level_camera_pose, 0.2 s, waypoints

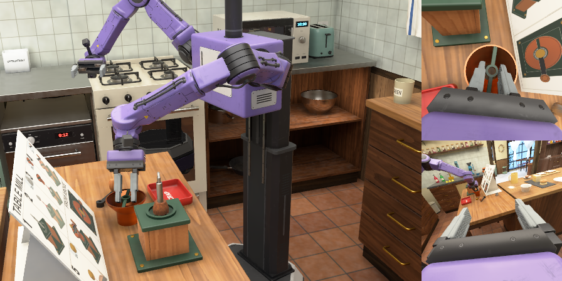R -476 408 1768, 7 7 -99, -100 -1 -7, 94. L -233 583 1096, 2 81 -59, -100 0 -3, 29. Base. Camera 650, -1 36 93, 100 2 0
R381602692507507401400499493094 L442646524502581441400500497029 B500500500

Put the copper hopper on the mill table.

L442646524502581441400500497035
